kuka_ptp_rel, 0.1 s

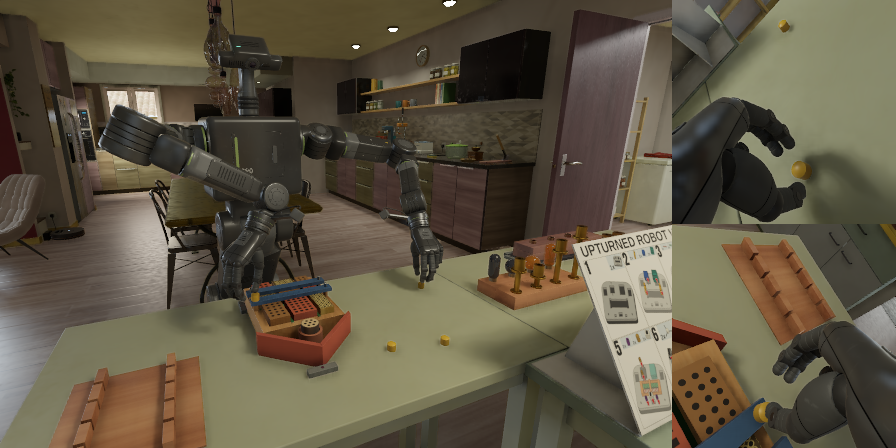R joints 98 22 -121 113 -109 94 -22, 396 -147 107, 0 2 -100, 42 -91 -1, 27, tips 14 27 123, 23 69 125, 7 69 125, -10 40 66, -21 39 59. L joints 47 79 -76 110 50 -32 32, 408 362 41, 1 0 -100, -96 28 -1, 35, tips 15 -22 124, 24 -72 125, 6 -72 125, -10 -40 66, -21 -39 60. Torso joints 357. Base. Camera 1147 -336 462, -84 47 -26, 49 87 -1

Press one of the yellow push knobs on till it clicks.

R: PTP_REL {A1 0.52, A2 0.14, A3 0.33, A4 0.39, A5 0.47, A6 0.35, A7 -0.10}
R: GRIP(31.1)
R: SET_thumb({thumb_x 1.0, thumb_y -1.3, thumb_z 0.2})
L: PTP_REL {A1 -0.02, A2 0.05, A3 0.00, A4 0.04, A5 -0.03, A6 0.04, A7 0.03}
L: GRIP(35.2)
